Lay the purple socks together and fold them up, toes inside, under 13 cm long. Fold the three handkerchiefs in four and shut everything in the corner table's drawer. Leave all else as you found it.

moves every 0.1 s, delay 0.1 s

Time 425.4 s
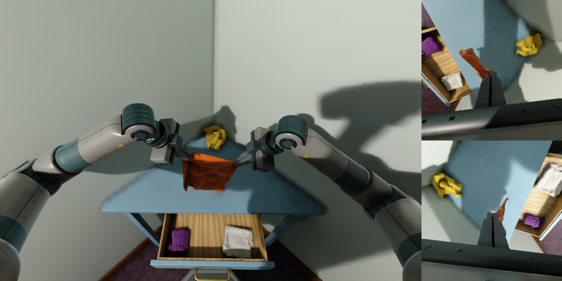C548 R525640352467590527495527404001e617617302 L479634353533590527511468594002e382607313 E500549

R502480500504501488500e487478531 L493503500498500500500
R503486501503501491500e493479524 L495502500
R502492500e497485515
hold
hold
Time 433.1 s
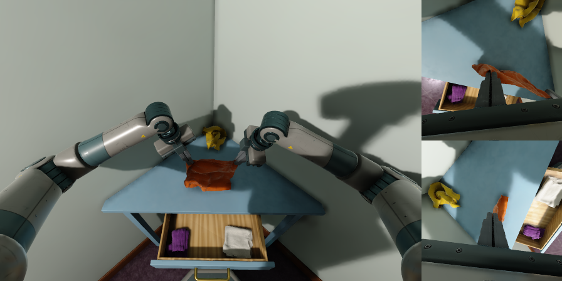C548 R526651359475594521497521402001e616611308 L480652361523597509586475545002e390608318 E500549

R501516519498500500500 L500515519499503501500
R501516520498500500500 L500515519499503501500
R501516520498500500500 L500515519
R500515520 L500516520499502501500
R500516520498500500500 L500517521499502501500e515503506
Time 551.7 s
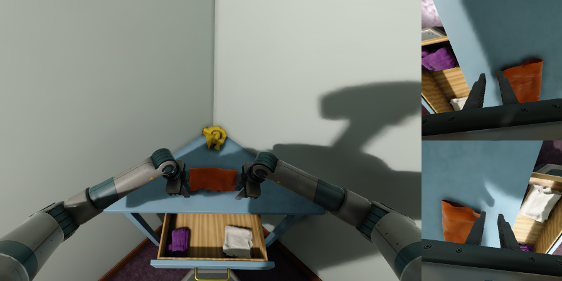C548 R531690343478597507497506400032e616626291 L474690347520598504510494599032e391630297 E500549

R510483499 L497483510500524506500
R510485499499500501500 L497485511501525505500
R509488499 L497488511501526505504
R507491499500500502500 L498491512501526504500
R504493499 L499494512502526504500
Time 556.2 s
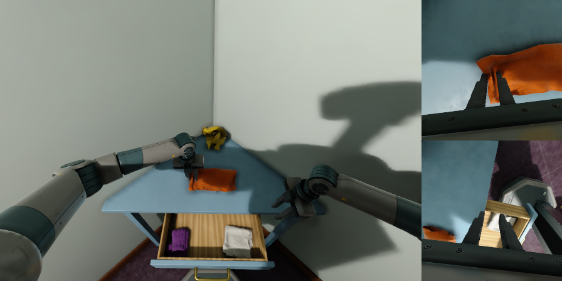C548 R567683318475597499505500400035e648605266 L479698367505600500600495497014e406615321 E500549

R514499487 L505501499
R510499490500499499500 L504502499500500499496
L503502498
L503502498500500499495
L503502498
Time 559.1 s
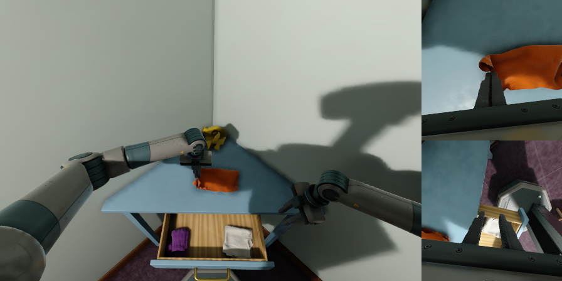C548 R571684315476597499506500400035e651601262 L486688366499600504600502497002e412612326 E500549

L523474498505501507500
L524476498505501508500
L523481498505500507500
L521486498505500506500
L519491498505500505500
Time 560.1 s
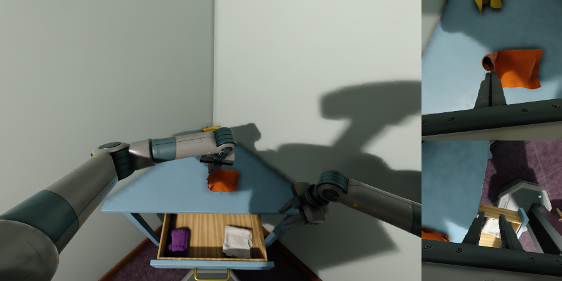C548 R570684315476597499506500400035e651601262 L502678365484597517599517497002e432608332 E500549

L527505498505501506500e539492506
L528509497505501506500e541493504
L528513498505501505500
L527517498504501504500
L524518498504501503500
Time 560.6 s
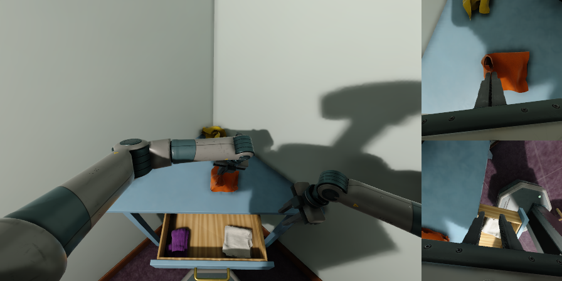C548 R570684315476597499506500400035e650601262 L513681365477594523597525497002e447607332 E500549

L519517498503501503500
L512512498
hold
hold
hold
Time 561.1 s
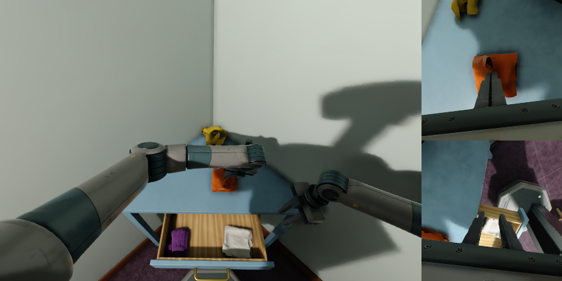C548 R570684315476597499506500400035e650602262 L519687364474593526596528497002e455608330 E500549

hold
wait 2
L502502499
L505506499
L510511499
L513515499
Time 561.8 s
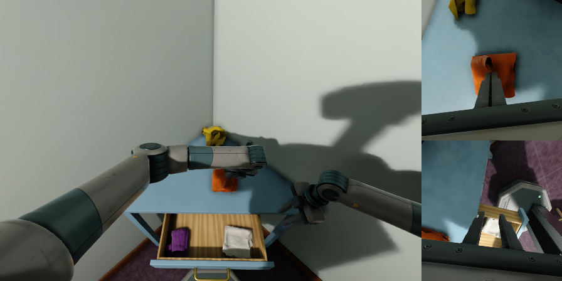C548 R570684315476597499506500400035e650602262 L521689364474593526596528497002e457609330 E500549

L513517499
L512516498501500499500
L508512499501500497500
L505508499500500495511
L504505499500500494500
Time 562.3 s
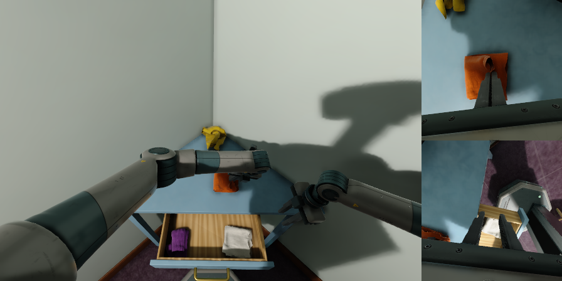C548 R570684315476597499506500400035e650602262 L525695364475593527596526497007e461611327 E500549

L505503499499500494521
L508501499499500493500
L511500499498500494500
L512499499499500494500
L514499499499500495500
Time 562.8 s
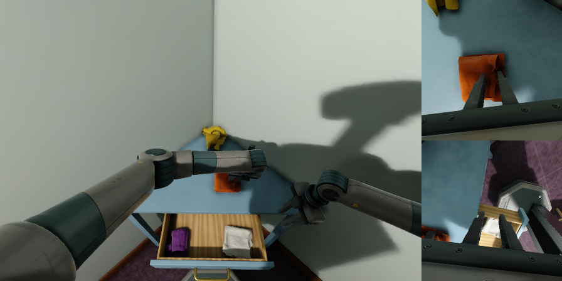C548 R570684315476597499506500400035e650602262 L529696364483595525598518497028e459612327 E500549

L515499498499500496500
L516499498499500496500e511503495
L516499498499500496500
L516499499
L514499499500500497500
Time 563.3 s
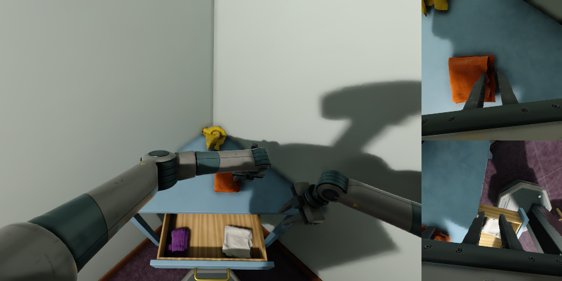C548 R570684315476597499506500400035e650602262 L535696364488597523599513497028e462613326 E500549

L512499499499500497500
L510496499
L508492499499500498500
L506488499499500498500
L502484499498499498500
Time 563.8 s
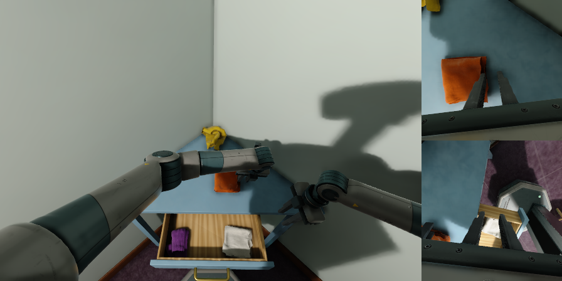C548 R570684315476597499506500400035e650602262 L539694364491597522599510497028e465612326 E500549

L496478498498499497500
L488474499497499497504
L480474498496500496500
L472477498495500495505
L465484498494500495500e456501507
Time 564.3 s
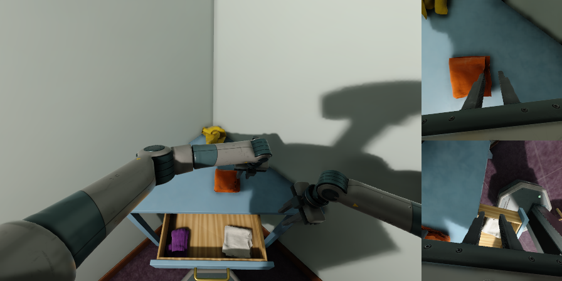C548 R570684315476597499506500400035e650602262 L535686363495598518600506497035e456609330 E500549

L460490500493500494504
L454496500493500494500
L450499501493500494503
L449500500493500494500
L452500501493500495500
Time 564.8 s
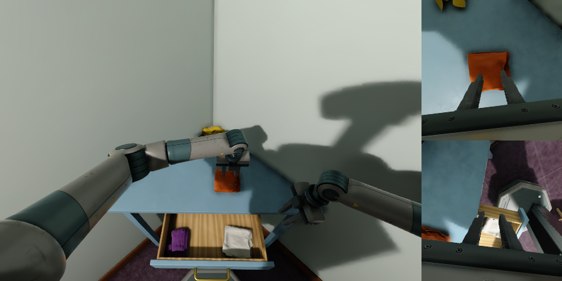C548 R570684315476597499506500400035e650601262 L518683364503600509600497497042e435610331 E500549

L460500500494500496500
L470500500496500497500
L481500500e484502496
hold
L495499499499500500500
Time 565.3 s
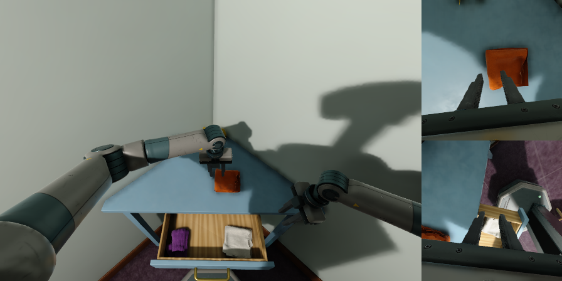C548 R570684315476597499506500400035e651601262 L507684365507600504600493497042e424610330 E500549

hold
hold
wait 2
L500499499
L500501499
L500504499
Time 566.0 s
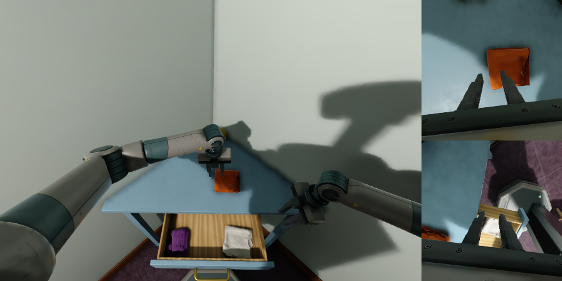C548 R570684315476597499506500400035e651601262 L507684365507600503600493497042e424610329 E500549

L500509498500500500503
L500514498499500500500
L500519498
L500523498498500500500
L501525498
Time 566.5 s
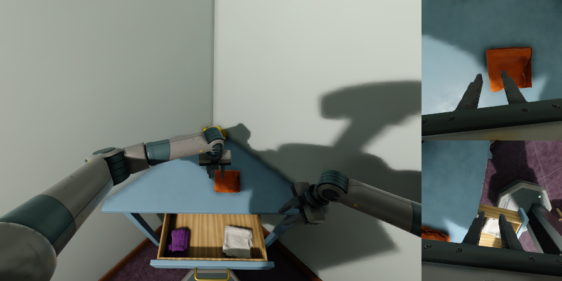C548 R570684315476597499506500400035e651601262 L507690364507600502600493497045e425612328 E500549

L501525498
L502522498499500500500
L502517499
L502511499499500500495
L503506499
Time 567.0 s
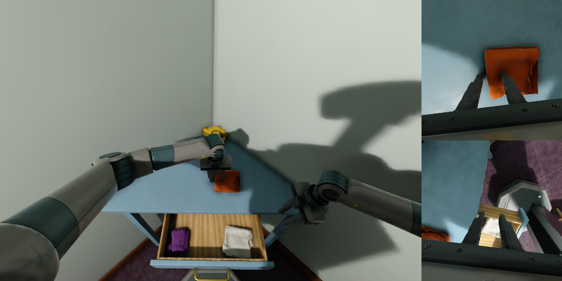C548 R570684315476597499506500400035e651601262 L508698364506600500600494497044e429615327 E500549

L503502499500500499491
L503501499
L504501499500500499494
L505501499
L505501498500500500493
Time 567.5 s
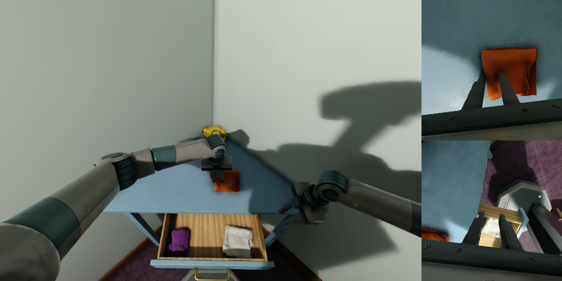C548 R570684315476597499506500400035e651601262 L509698364506600500600494498024e430615327 E500549

L506501498
L505501498500501499495
L504501499
L503501499500500500494
L503501499500500500500
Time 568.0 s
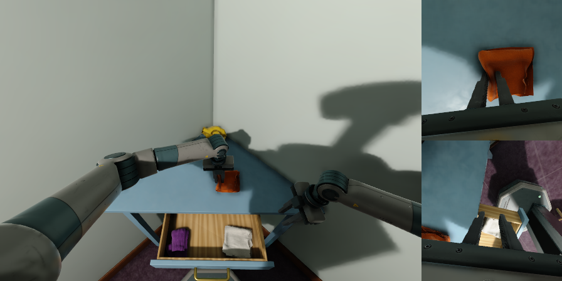C548 R570684315476597499506500400035e651601262 L511698364507600500600493497015e432615327 E500549

L503502498500500500494
L503502498
L503502498500500500496
L503502498
L503502498
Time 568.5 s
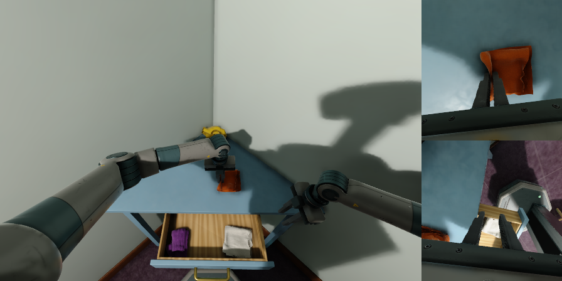C548 R570684315476597499506500400035e651602263 L513698364507600500600493497008e433615327 E500549

L503502498
hold
L501503498
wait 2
L499501499
L497498499500500499500
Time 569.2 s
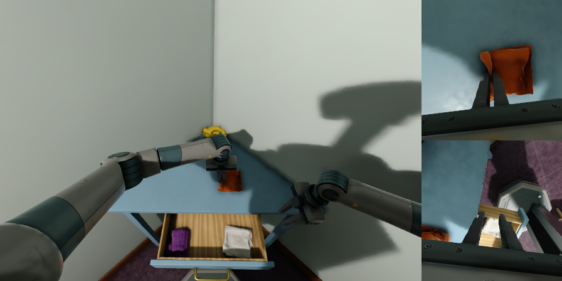C548 R570684315476597499506500400035e651602263 L514698364507600500600493497008e434615328 E500549

L495494499500500498500
L494491499500500497500
L494490499500500497500e489502498
R499498499500500500500 Le493502498
hold
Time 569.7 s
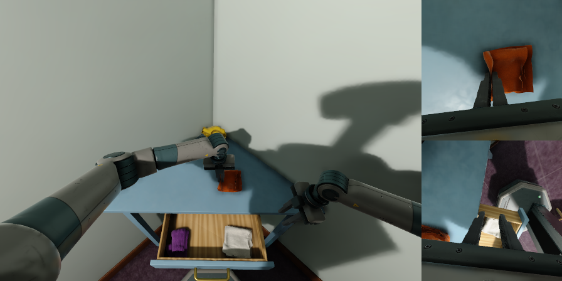C548 R570683315476597499506500400035e651601262 L512696364510599500599490497005e430615327 E500549

hold
hold
hold
hold
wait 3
L494500499500492500500
